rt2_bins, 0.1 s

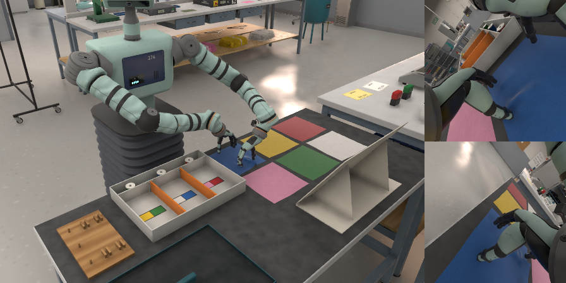R 289 260 26, 0 1 -100, 1 100 1, 69, tips 13 -1 105, 18 80 106, 4 80 106. L 422 259 24, 0 -2 -100, 0 100 -2, 67, tips 12 1 105, 18 -80 106, 4 -78 106. Base. Camera 1306 -686 856, -66 56 -50, 65 76 0

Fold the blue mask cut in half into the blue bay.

0 128 128 128 128 128 128 31 128 128 128 128 128 128 128 128 128 128 128 128 128 128 128 32 128 128 128 128 128 128 128 128 128 128 128 128
